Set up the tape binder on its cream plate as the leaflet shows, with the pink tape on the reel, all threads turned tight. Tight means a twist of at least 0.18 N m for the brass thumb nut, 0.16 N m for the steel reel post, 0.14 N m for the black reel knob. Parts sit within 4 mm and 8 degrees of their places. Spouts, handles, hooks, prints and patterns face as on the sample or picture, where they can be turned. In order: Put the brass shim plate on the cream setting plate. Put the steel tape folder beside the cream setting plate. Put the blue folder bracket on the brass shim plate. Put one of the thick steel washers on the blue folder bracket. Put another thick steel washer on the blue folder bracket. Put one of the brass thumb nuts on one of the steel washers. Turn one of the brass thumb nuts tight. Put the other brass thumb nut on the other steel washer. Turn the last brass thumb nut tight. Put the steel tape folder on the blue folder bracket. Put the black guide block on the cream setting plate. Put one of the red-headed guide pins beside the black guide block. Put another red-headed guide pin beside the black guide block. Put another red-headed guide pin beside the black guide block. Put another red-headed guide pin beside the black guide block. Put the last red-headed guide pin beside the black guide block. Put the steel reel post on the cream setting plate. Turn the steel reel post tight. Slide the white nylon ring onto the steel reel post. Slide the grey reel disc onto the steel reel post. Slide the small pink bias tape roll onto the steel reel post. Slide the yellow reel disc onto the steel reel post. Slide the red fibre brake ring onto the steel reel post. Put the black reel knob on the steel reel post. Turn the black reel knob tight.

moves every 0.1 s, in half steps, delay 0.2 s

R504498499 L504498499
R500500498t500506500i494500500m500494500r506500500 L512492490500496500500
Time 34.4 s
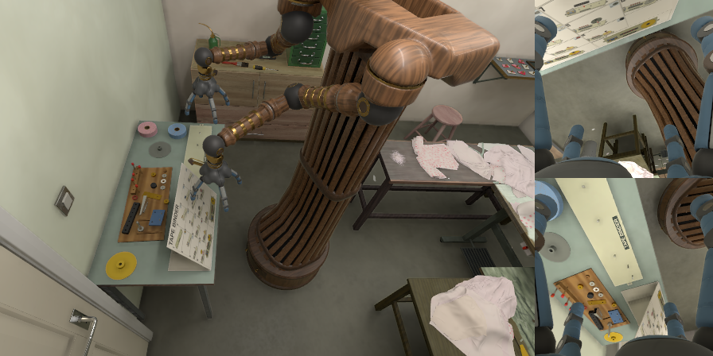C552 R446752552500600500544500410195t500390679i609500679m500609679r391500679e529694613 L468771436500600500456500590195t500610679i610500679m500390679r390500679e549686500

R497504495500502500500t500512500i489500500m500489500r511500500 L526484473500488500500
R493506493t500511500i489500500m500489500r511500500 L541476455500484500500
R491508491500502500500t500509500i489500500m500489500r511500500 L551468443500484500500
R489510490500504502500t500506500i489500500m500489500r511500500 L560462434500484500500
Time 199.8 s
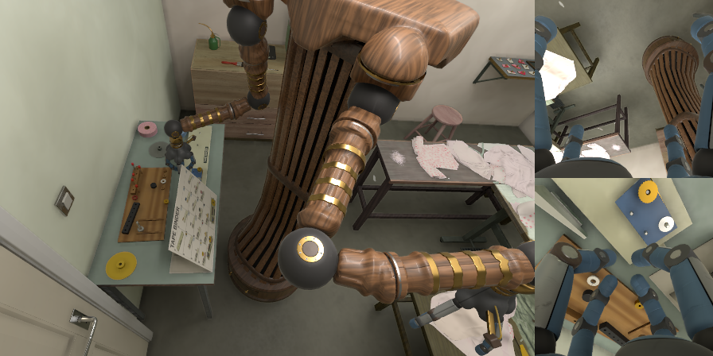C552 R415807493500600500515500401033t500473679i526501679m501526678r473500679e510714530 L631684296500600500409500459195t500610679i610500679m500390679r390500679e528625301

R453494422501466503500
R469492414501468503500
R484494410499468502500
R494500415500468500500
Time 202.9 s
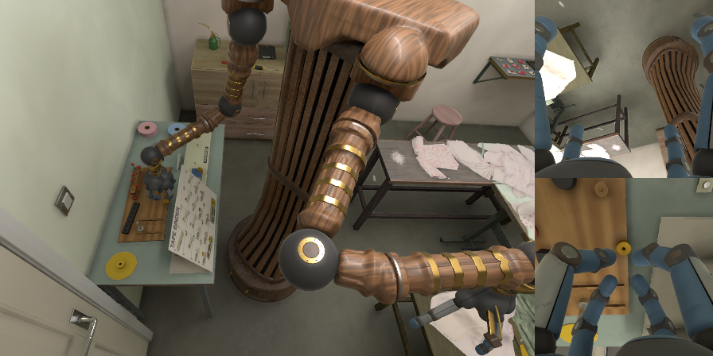C552 R399810453500600500574500433034t500473679i527500679m501527679r473500679e477718518 L631684296500600500409500459195t500610679i610500679m500390679r390500679e529625301

Re460480532
Re457478528
Re456478527
Re454476527
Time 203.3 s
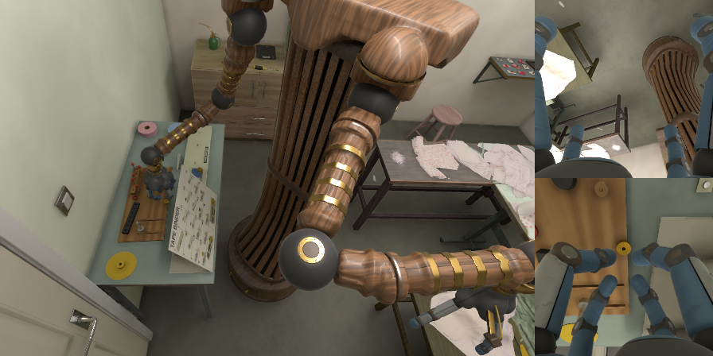C552 R399810453500600500574500433034t500473679i527500679m501527679r473500679e469713526 L631684296500600500409500459195t500610679i610500679m500390679r390500679e529625301

Re453474524
Re452472521
Re450472520
Re452472517
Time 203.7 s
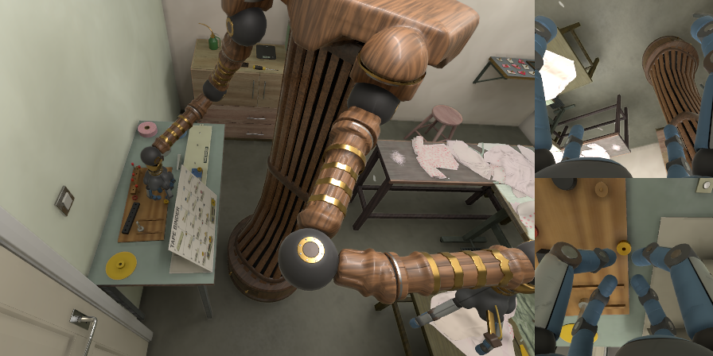C552 R399810453500600500574500433034t500473679i527500679m501527679r473500679e459708532 L631684296500600500409500459195t500610679i610500679m500390679r390500679e529625301

Re467480508
hold
hold
R501516503
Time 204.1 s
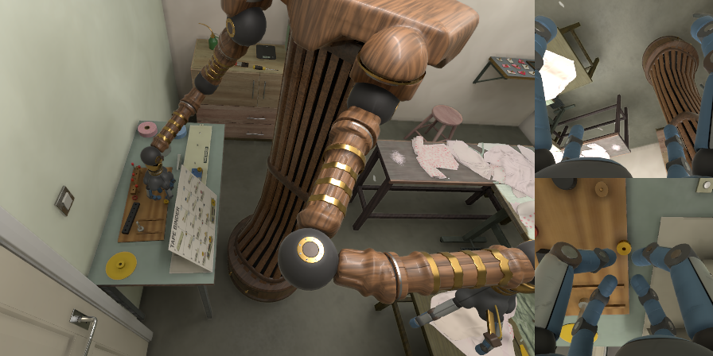C552 R399810453500600500575500433034t500473679i527500679m501527679r473500679e450702536 L631684296500600500409500459195t500610679i610500679m500390679r390500679e529625301

R502536501
R502552501
R502558501
R502550501
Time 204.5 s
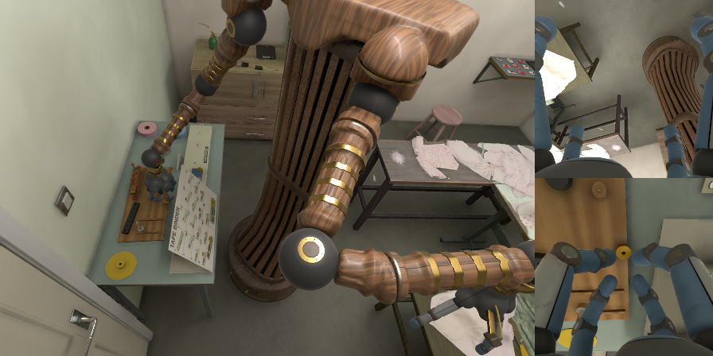C552 R399815453500600500574500433034t500473679i527500679m501527679r473500679e450703534 L631684296500600500409500459195t500610679i610500679m500390679r390500679e529625301

R501538503
R504524502
R502512501
R501504503
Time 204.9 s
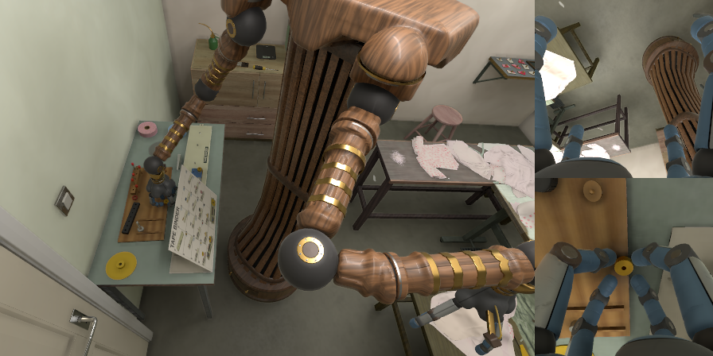C552 R399826453501600500575499433034t500473679i527500679m501527679r473500679e451706529 L631684296500600500409500459195t500610679i610500679m500390679r390500679e529625301

hold
R501500503t500503500i498500500m499497500r502500500
Rt500505500i495500500m499495500r505500500
Rt500505500
Rt500505500i495500500m500495500r505500500
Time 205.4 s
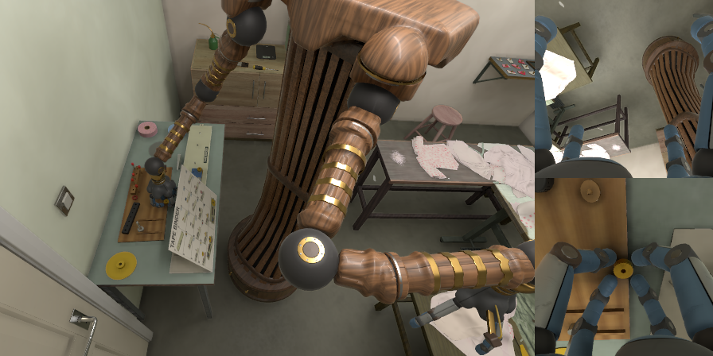C552 R399827453500600500575500433034t500473679i527500679m500527679r473500679e451706528 L631684296500600500409500459195t500610679i610500679m500390679r390500679e529625301

Rt500505500i495500500m500495500r505500500
Rt500503500i495500500m500495500r505500500
Rt500501499i498500499m500498499r501500499
Rt500505497i493500496m500493496r506500496
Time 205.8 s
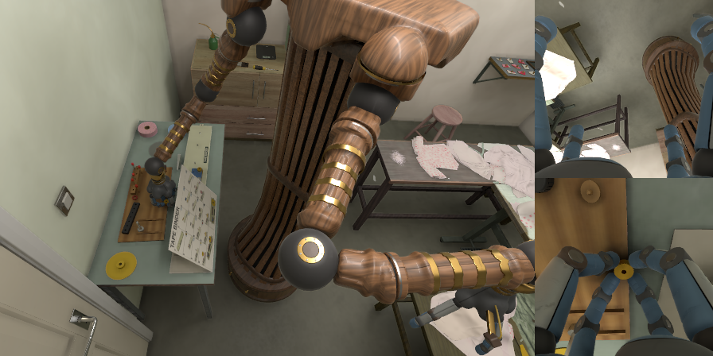C552 R399827453500600500574500433023t500479680i522500680m500521680r479500679e451706528 L631684296500600500409500459195t500610679i610500679m500390679r390500679e529625301

Rt500509495i488500493m500487493r512500493
Rt500511494i485500491m501484491r515500492
hold
Ri486499493
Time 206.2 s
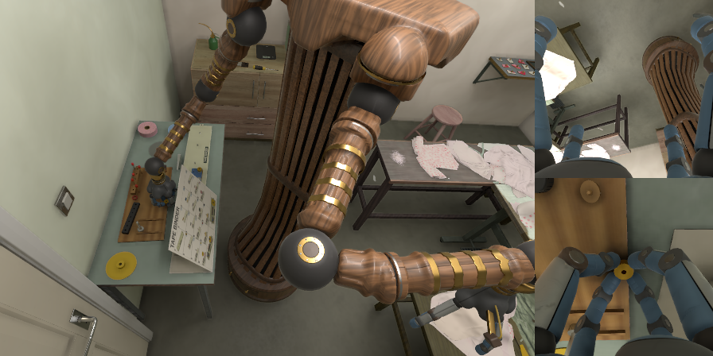C552 R399827453500600500575500433021t500480679i520500679m499520679r480500678e451706528 L631684296500600500409500459195t500610679i610500679m500390679r390500679e529625301

Rm501486492
hold
hold
R501484503
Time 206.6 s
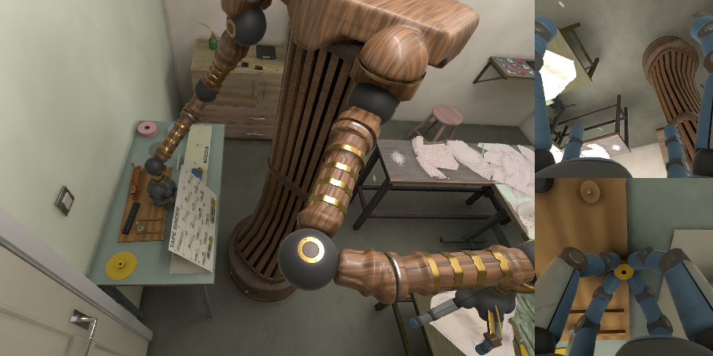C552 R399827453500600500575500433020t500480679i520500678m499520679r480500678e451706528 L631684296500600500409500459195t500610679i610500679m500390679r390500679e529625301

R500468504
R499456515
R499452529
R495460551500500500500
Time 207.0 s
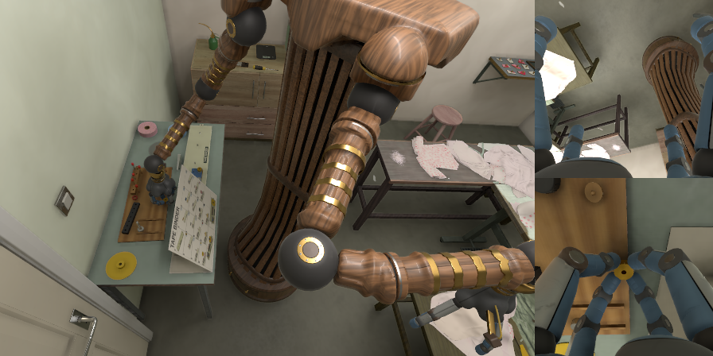C552 R399823453500600500574500433020t500480679i520500678m499520678r480500678e451705530 L631684296500600500409500459195t500610679i610500679m500390679r390500679e529625301

R492470572
R491482582
R491490582500498500500
R496494582500492500500
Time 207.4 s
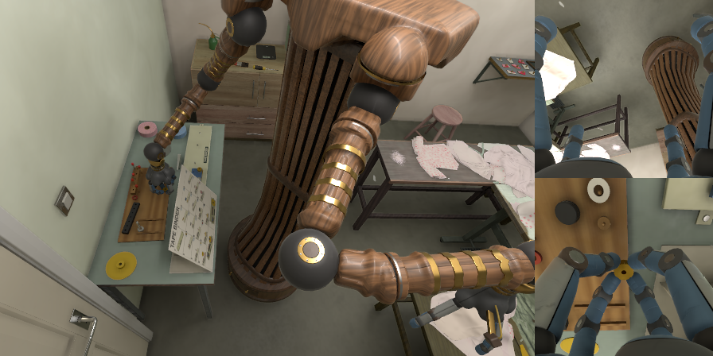C552 R397815466499600500575500433020t500480679i520500678m499520678r480500678e453700541 L631684296500600500409500459195t500610679i610500679m500390679r390500679e529625301

R505494582501486498500
R521494575501472498500
R541496567500458500500
R561496549500440500500
